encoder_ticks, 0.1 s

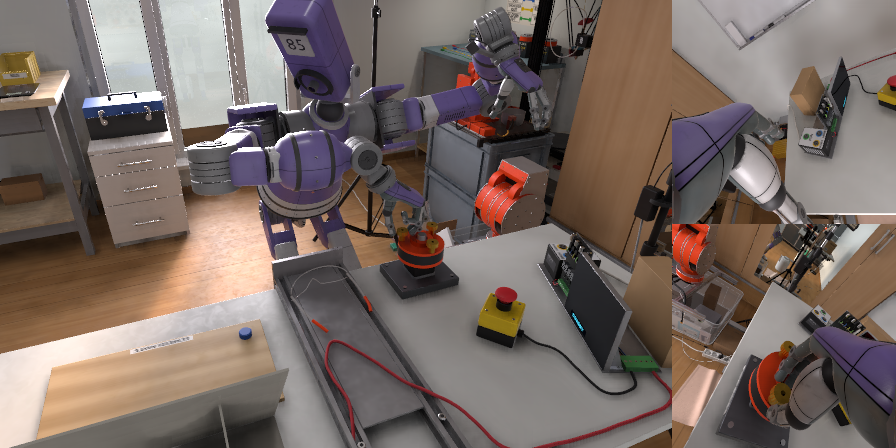R joints 137 34 -93 118 96 -52 8, 423 45 135, 0 -1 -100, 21 98 -1, 30, tips 15 25 125, 24 69 126, 7 69 126, -10 40 65. L joints 153 82 -63 119 89 -115 51, 379 372 335, 0 0 -100, -94 -34 0, 96, tips 15 12 123, 21 -106 124, 4 -106 125, -13 -107 122. Torso joints 297. Base. Camera 1212 -469 688, -79 35 -50, 41 91 -1
3608,2434,987,3395,3140,1456,2135,30,15,25,125,24,69,126,7,69,126,-10,40,65,3789,2982,1333,3406,3065,738,2627,96,15,12,123,21,-106,124,4,-106,125,-13,-107,122,297,0,0,2048

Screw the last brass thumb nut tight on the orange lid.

3486,2392,1116,3269,3307,1311,1729,30,15,25,125,24,69,126,7,68,126,-10,40,66,3790,2981,1334,3404,3065,737,2626,96,15,12,123,21,-106,124,4,-106,125,-13,-107,122,296,0,0,2048
